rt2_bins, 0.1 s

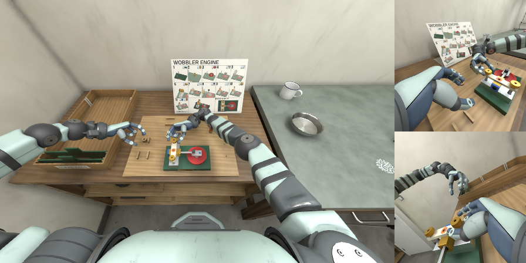R 452 104 108, -95 26 -15, 26 97 0, 21, tips 12 16 105, 13 63 105, 5 36 63, -8 34 55. L 438 245 142, -26 -68 -69, -94 35 0, 44, tips 12 -11 105, 20 -67 105, 5 -68 105, -8 -34 55. Base. Head 0 53. Camera 129 3 596, 60 0 -80, 0 -100 0

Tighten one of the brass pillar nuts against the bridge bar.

0 125 128 128 128 128 128 202 127 122 129 127 133 129 128 128 128 128 127 129 128 128 128 128 128 128 117 128 128 128 128 128 128 128 128 128 128 128 128 128 128 128 128 128
